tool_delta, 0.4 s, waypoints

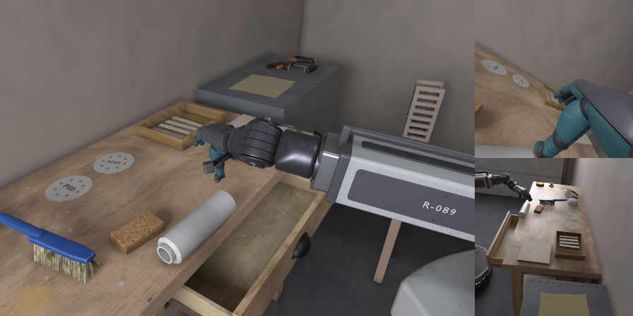R -70 424 686, -23 89 40, -47 -46 76, 90, tips 15 -5 122, 21 99 120, 4 100 123, -12 101 120, -28 99 100. Camera 1470, 0 52 85, 100 0 0

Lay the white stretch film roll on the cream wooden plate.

R573399516519487452501t500499500i500500500r500500500l500500499
